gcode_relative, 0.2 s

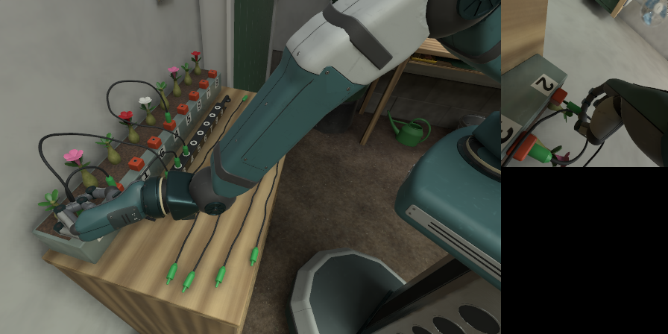R 472 636 987, 92 38 -12, -37 92 6, 0, tips 19 38 106, 22 52 109, 6 45 62. Base. Camera 112 580 1335, 50 -47 -72, -64 -77 6

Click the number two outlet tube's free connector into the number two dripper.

G91 G1 X-0.3 Y-0.3 Z-5.0 A0.0 B0.0 C0.0 S0.1
